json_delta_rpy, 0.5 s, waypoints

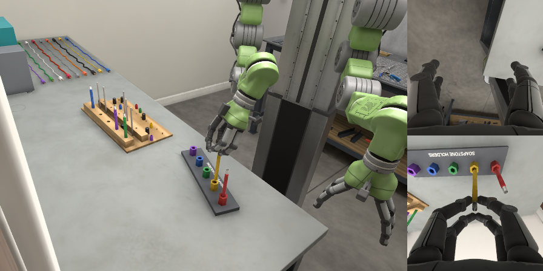R 477 -5 179, 37 -20 -91, 47 88 0, 6, tips 18 -11 147, 18 11 146, -18 6 145, -18 -5 146. L 452 377 176, 0 0 -100, 0 -100 0, 126, tips 18 74 147, 18 -74 147, -18 -74 147, -18 74 147. Base. Camera 1054 394 670, -67 -51 -54, -65 76 8

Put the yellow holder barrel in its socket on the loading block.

{"right": {"position": {"x": 0.0, "y": 0.0, "z": -2.0}, "rotation": {"roll": 0.4, "pitch": 0.0, "yaw": 0.2}, "grip": 0.00, "thumb": {"thumb_x": 0.0, "thumb_y": 7.7, "thumb_z": -3.1}, "index": {"index_x": 0.0, "index_y": -11.8, "index_z": -4.8}, "middle": {"middle_x": 0.0, "middle_y": -8.9, "middle_z": -3.5}, "ring": {"ring_x": 0.0, "ring_y": 9.5, "ring_z": -4.5}}, "left": {"position": {"x": 0.0, "y": -1.1, "z": 0.3}, "rotation": {"roll": 0.1, "pitch": -0.1, "yaw": 0.0}}, "base": {"forward": -0.5, "left": -0.3, "turn_left": 0.0}}
